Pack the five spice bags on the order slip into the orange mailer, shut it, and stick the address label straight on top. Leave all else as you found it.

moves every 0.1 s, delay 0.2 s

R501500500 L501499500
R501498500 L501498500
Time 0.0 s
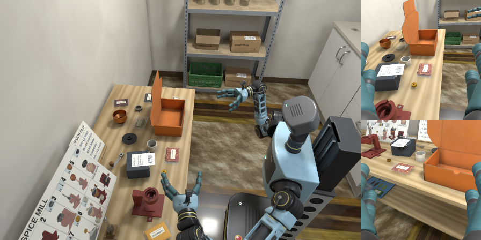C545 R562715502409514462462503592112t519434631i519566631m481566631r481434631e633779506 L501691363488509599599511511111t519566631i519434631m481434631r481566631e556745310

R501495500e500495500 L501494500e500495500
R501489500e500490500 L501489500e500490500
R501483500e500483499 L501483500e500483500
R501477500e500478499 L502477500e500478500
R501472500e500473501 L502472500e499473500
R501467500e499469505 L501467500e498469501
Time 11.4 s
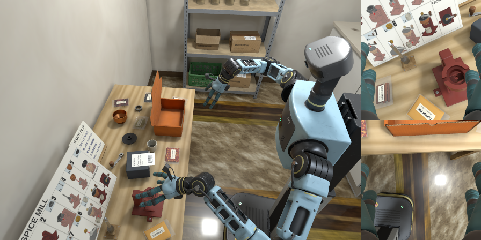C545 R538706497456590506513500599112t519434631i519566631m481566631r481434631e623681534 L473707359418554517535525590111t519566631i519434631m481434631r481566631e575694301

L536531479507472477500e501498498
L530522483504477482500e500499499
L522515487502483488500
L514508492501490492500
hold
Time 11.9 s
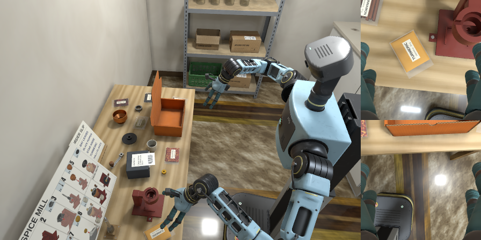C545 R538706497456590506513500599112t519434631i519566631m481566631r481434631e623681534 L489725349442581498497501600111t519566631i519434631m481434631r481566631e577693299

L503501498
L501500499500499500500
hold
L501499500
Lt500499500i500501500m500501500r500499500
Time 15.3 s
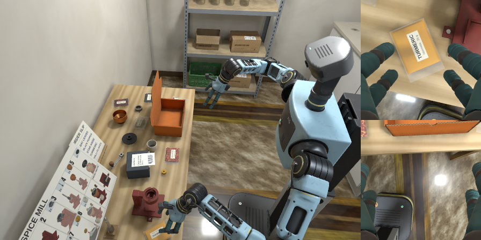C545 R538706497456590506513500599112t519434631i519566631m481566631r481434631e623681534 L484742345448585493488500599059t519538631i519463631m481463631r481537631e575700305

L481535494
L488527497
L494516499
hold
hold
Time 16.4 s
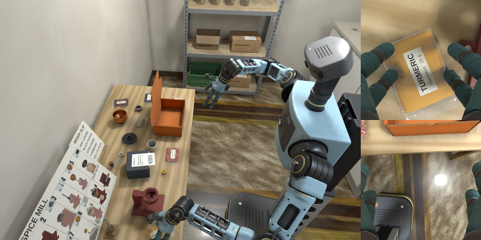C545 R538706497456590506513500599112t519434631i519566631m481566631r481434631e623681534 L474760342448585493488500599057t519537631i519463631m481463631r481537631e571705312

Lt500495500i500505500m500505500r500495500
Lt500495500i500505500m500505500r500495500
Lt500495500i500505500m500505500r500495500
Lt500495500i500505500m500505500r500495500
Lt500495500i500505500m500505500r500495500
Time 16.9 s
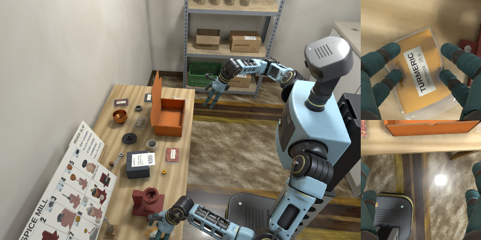C545 R538706497456590506513500599112t519434631i519566631m481566631r481434631e623681534 L474760342448585493488500599043t519529631i519470631m481469631r481532631e571705312

Lt500495500i500505500m500505500r500495500
Lt500495500i500505500m500499500r500494500
Lt500495500i500505500m500499500r500494500
Lt500495500i500505500r500494500
Lt500495500i500505500r500494499
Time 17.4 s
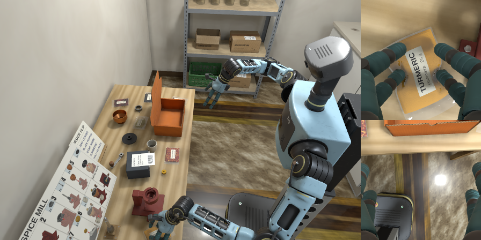C545 R538706497456590506513500599112t519434631i519566631m481566631r481434631e623681534 L474760342448585494488500599028t519522631i519477631m481471631r481527632e571705312

Lt500495500i500505500r500493499
Lt500495500i500505500
Lt500495500i500505500r500494500
Lt500495500i500505500r500494500
Lt500495500i500505500r500494500
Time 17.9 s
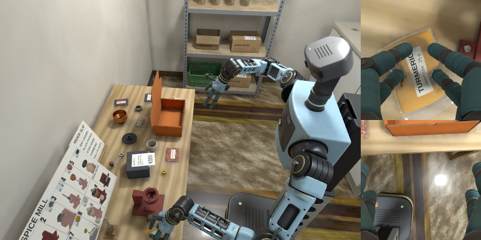C545 R538706498456590506513500599112t519434631i519566631m481566631r481434631e623681534 L474760343448585494488500599014t519514631i519484631m481470631r481522631e571705312

Lt500495500i500505500r500493499
Lt500495500i500505500r500493499
Lt500495500i500505500r500493499
Lt500495500i500505500r500493499
Lt500495500i500505500r500493499
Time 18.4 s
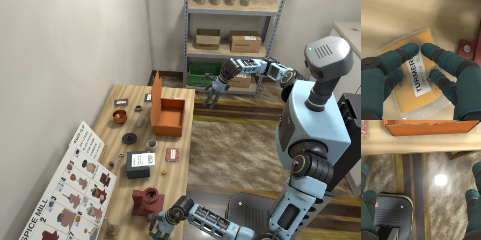C545 R538706498456590506513500599112t519434631i519566631m481566631r481434631e623681534 L474760343448585494488500599000t519507631i519490631m481470631r481518632e571705312

Lt500495500i500506500m500501500
Li500507499r500493499
Li500508499m500501500
L501500499i500508498r500493500
L501499499r500493499
Lr500493499
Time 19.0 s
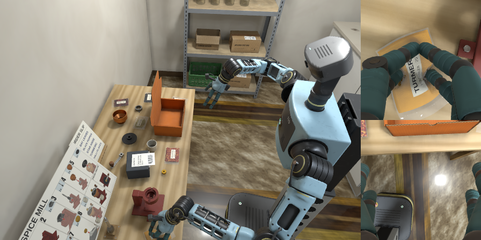C545 R538706498456590506513500599112t519434631i519566631m481566631r481434631e623681534 L474760343448585494488500599000t519504633i519492633m481469631r481513632e571705312

Lt500493497i500511495m500505499r500494497
Lt500490495i500516493m500511498r500490495
Lt500487493i500520490m500516496r500486493
Li500520490r500488494
hold
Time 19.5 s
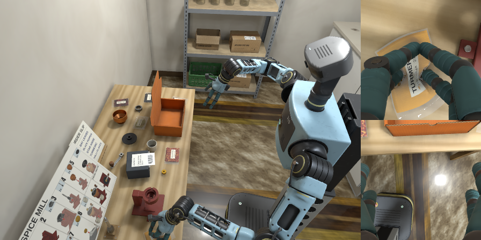C545 R538706497456590506513500599112t519434631i519566631m481566631r481434631e623681534 L474760342448585493488500599000t519504633i519493633m481470631r481508631e571705312

Lr500494497
Lm500506499
hold
hold
L501495500
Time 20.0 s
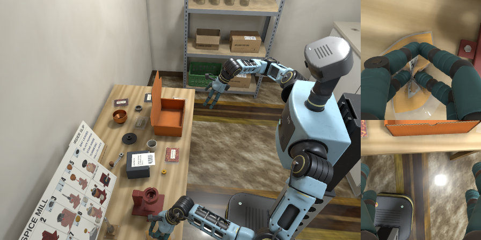C545 R538706497456590506513500599112t519434631i519566631m481566631r481434631e623681534 L474759342448585493488500599000t519504632i519493633m481479629r481501627e571705312

L501488500
L502477500i500521490
L503466500
L508456500
L513449501
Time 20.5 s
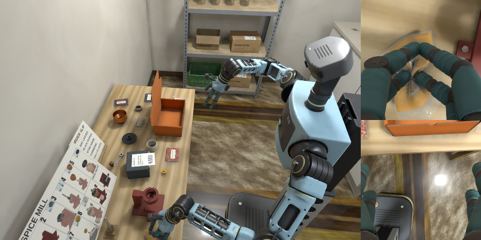C545 R538706497456590506513500599112t519434631i519566631m481566631r481434631e623681534 L474756342448585494488500599000t519504632i519493633m481480630r481500627e571705311

L517448501e501482484
L517452502e501482485
L514461501
L511470501
L507481500
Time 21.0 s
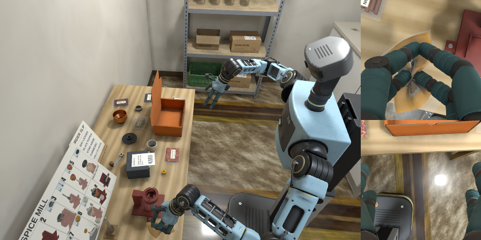C545 R538706497456590506513500599112t519434631i519566631m481566631r481434631e623681534 L478738343448585493488500599000t519504632i519493634m481480630r481500627e572698305

hold
L502496500
hold
hold
hold
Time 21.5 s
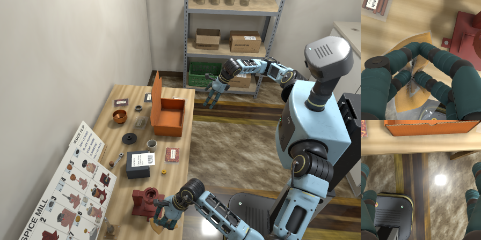C545 R538706497456590506513500599112t519434631i519566631m481566631r481434631e623681534 L481730343448585493488500599000t519504632i519493634m481480630r481500627e572696303

hold
hold
L505498505500502500500
L509496510500505499500
L515494519500508499500
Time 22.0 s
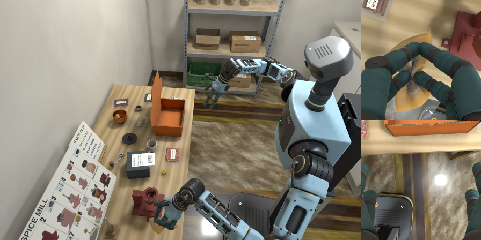C545 R538706497456590506513500599112t519434631i519566631m481566631r481434631e623681534 L481730343448585493488500599000t519504632i519493634m481480630r481500627e572696303

L521492527500512498500
L528489536500516498500
L534487544500519498500
L538486549499521497500
L540485552499522497500
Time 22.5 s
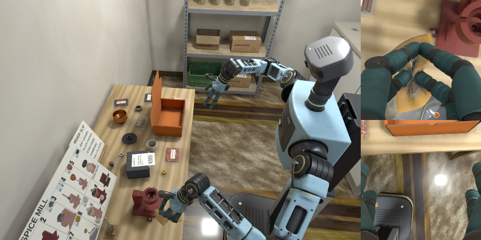C545 R538706497456590506513500599112t519434631i519566631m481566631r481434631e623681534 L487728351449586500500501600000t519504632i519493634m481480630r481500627e572696303

L540485553499523497500e490504510
L540485553500523497500e487505513
L540485552500523497500
L538485550500522496500
L534487545500520497500
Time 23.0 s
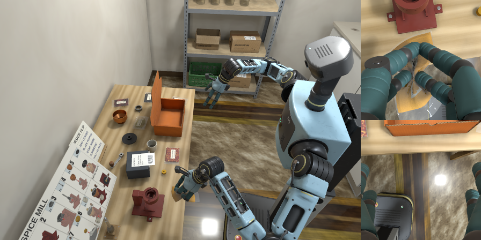C545 R538706498456590506513500599112t519434631i519566631m481566631r481434631e623681534 L502722372454588513530502596000t519504632i519493634m481480630r481500627e570697306

L529489539500517497500
L522491529500513498500
L516493520500509499500
L510496511
hold
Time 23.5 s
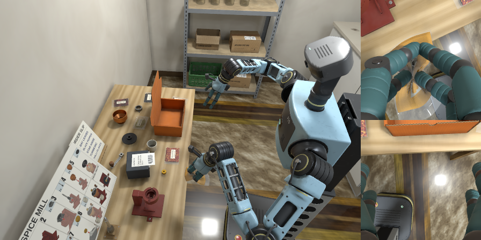C545 R538706498456590506513500599112t519434631i519566631m481566631r481434631e623681534 L515717390462589523553501585000t519504632i519493634m481480630r481500627e563700314

hold
hold
hold
hold
L501500500500501500500
